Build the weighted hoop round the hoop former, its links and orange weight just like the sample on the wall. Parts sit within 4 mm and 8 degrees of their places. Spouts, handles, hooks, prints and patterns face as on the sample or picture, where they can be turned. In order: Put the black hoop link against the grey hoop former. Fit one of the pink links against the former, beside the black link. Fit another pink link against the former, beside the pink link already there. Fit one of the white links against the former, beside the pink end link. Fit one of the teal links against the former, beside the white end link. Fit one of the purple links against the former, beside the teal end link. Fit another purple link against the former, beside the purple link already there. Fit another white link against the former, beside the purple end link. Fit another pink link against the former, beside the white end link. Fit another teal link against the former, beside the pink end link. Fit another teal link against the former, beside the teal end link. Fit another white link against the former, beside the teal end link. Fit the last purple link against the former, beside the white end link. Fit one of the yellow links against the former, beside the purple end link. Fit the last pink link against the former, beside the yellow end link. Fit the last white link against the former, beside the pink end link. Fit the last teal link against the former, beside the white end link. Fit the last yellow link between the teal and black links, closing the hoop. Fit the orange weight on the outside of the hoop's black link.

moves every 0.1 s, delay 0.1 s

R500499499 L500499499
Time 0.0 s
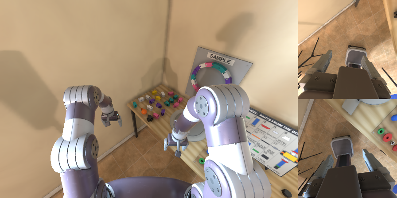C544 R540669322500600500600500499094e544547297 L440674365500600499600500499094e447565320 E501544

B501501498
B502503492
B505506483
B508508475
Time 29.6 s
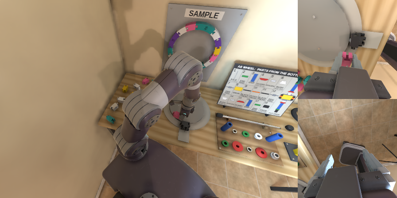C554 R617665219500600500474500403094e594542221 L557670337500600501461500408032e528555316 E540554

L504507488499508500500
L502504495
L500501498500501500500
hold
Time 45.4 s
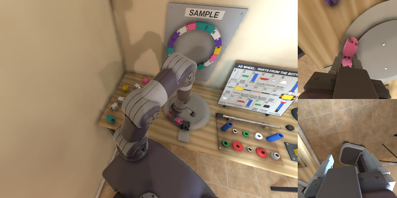C554 R617664219500600500474500403094e594541221 L548678342500600500573500568047e526559322 E540554

hold
L499493499
L500481499
L504480505
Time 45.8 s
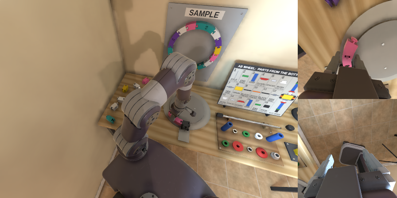C554 R617664219500600500474500403094e594541221 L548675342500600501573500568047e524556320 E540554

L512492514
L514505516499500500500
L509510510
L502512503
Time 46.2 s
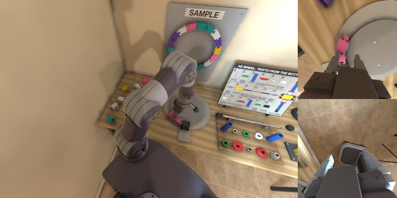C554 R617664219500600500474500403094e594541221 L552675347499600499573501568047e526558323 E540554

L498513499
L497513498
L498514499
L498512499
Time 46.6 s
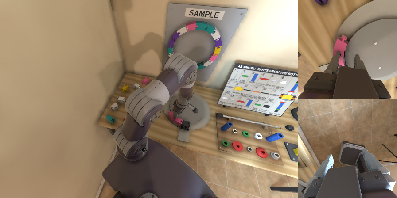C554 R617664219500600500474500403094e594541221 L552678347500600500574501568046e528561324 E540554

L498509499
L498507499
hold
L498504499
L498497499
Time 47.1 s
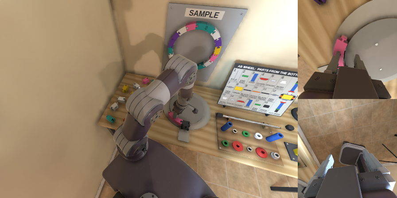C554 R617664220500600500474500403094e595541222 L552680348499600499573501568046e528562325 E540554

L494491499501499499500
L488487501501496499500
L478487502500492499500
L466488503500488500500
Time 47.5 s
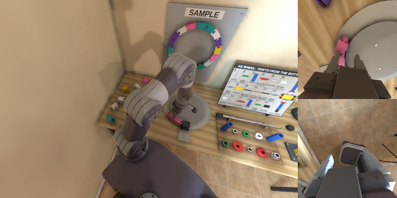C554 R617664219500600500474500403094e594541221 L549676347500600500571500571047e523558324 E540554

L455489504500485500500
L446492505500482500500
L441495506500479501500
L439497506500478501500
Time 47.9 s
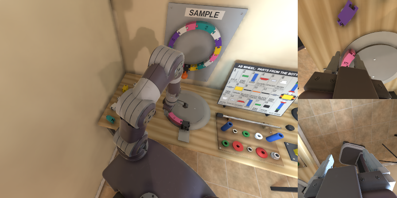C554 R617664219500600500474500403094e594541221 L530672349501600500552499585047e510552325 E540554

L438498506500479501500
L438499506500479501500
L440501506500479501500
L444502505500480501500
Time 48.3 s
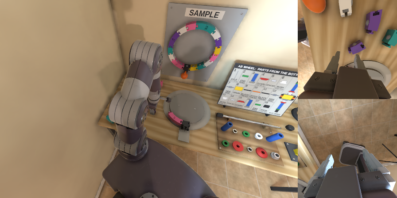C554 R617664219500600500474500403094e594541221 L507672352501600500527500596047e499550327 E540554

L451503504500483502500
L460505503500487502500
L471507503500490501500
L481507502500494501500
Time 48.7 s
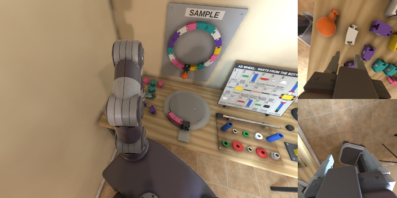C554 R617664219500600500474500403094e595541221 L486674353501600500500500600047e485552330 E540554

L490506501500497501500
L496503500
hold
hold
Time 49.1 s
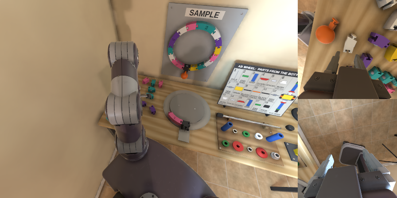C554 R617664219500600500474500403094e595541221 L482676354501600500496500600047e483553331 E540554

hold
hold
hold
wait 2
Re506498499 L499504500e499502508
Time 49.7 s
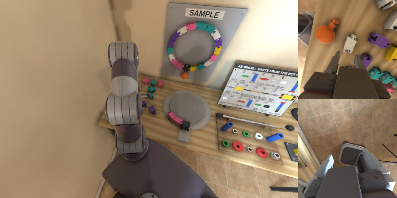C554 R617664219500600500474500403094e595541221 L482676354500600500496500600047e483553331 E540554

L498508500
L497513500
L497517499501501500500
L498515499
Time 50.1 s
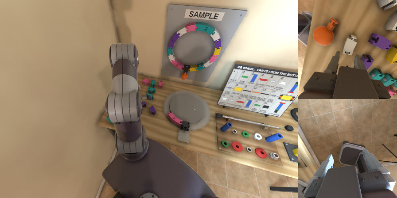C554 R617666219500600500474500403094e596542221 L481681354500600500496500600047e482558336 E540554

L499510499
L500505499
hold
hold
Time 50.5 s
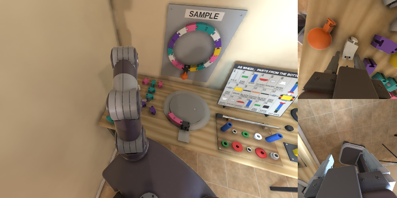C554 R617666219500600500474500403094e596542221 L481686354500600500497500600047e482561338 E540554

hold
L500499500500500500460
L500499500500500500460
L499499500500500500468
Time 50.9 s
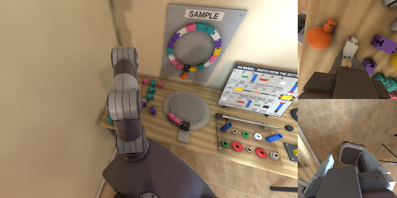C554 R617666219500600500474500403094e596542221 L481685354500600500497500600032e482561338 E540554

hold
hold
hold
L500495499
L500487500
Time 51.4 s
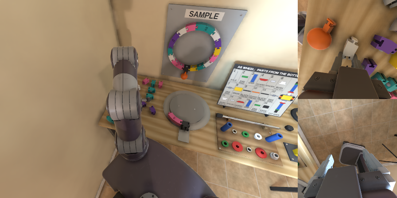C554 R617666219500600500474500403094e596542221 L481685354500600500497500600031e482560338 E540554

L501478500
L502472500500501500500
L507472499499504500500
L515477500499509500500
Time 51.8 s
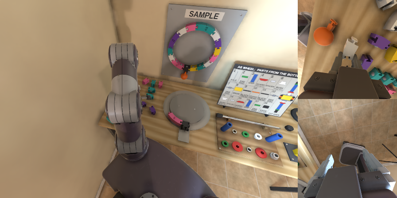C554 R617666219500600500474500403094e596542221 L482676354500600501498499600031e484552331 E540554

L526483500500516500500
L538489500500522500500
L548494499500528500500
L555498499500532499500
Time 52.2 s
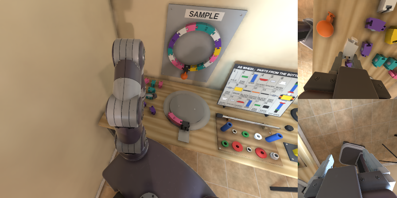C554 R617666219500600500474500403094e596542221 L494669354499600500524500597031e493549327 E540554

L558499499499534499500
L559500499499534499500
L557501499500534499500
L554502499500532498500
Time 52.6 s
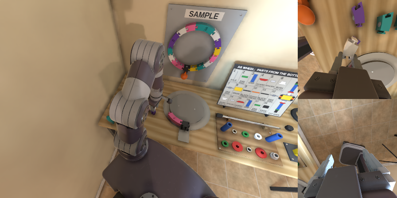C554 R617666219500600500474500403094e596542221 L518669354498600500567501574031e507551326 E540554

L547504499500528498500
L538507499500522499500
L527508499500516499500
L517509499500510499500
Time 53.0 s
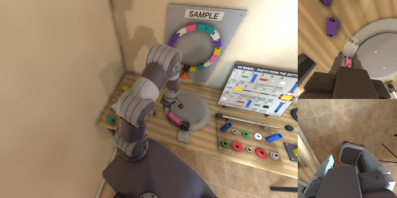C554 R617666219500600500474500403094e596542221 L537671353499600500590501545031e517555326 E540554

L509507500500506499500
hold
hold
hold
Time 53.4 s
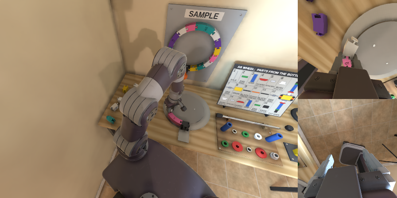C554 R617666219500600500474500403094e596542221 L540674353500600500593500538031e519556327 E540554

hold
hold
L499500499500499500500
L499501498
L499502497500499500500
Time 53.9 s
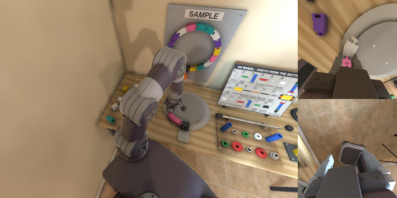C554 R617666219500600500474500403094e596542221 L540674353500600500592500538031e519557327 E540554

L499502498
L499502499
L499502500
L499503500
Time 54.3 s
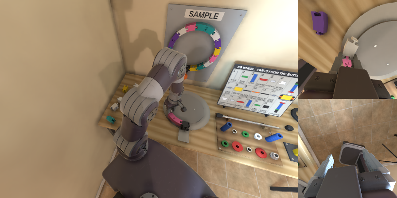C554 R617666219500600500474500403094e596542221 L540675353500600500592500539031e519557327 E540554

L499503499
L499503499
hold
hold
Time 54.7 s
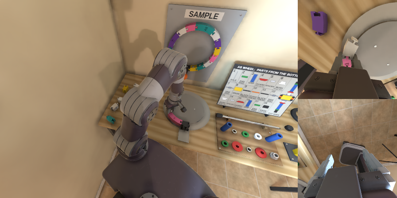C554 R617666219500600500474500403094e596542221 L540676353500600500592500539031e520558327 E540554

L499499499
L500496498
hold
hold
L499501500
